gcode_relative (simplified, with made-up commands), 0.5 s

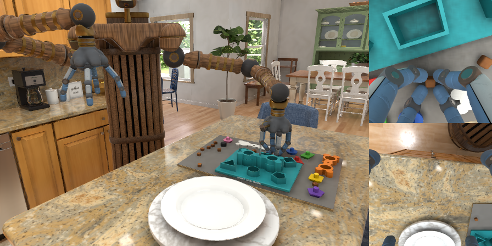R 569 -146 353, 0 0 -100, 0 100 0, 195, tips 0 -110 179, 109 0 179, 0 109 179, -109 0 179. L 588 628 34, 0 0 -100, -31 -95 0, 21, tips 0 20 180, 20 0 180, 0 -20 180, -20 0 180. Base. Camera 1590 6 543, -93 18 -31, 20 98 -3

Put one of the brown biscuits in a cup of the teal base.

T2 G91 G1 X2.2 Y-2.8 Z21.2 A-0.1 B0.1 C0.5 S4.5
T2 M100 (thumb) 0.0 -6.5 -2.6
T2 M100 (index) -9.6 -0.1 -4.4
T2 M100 (middle) 0.0 8.2 -3.8
T2 M100 (ring) 9.5 -0.1 -4.4
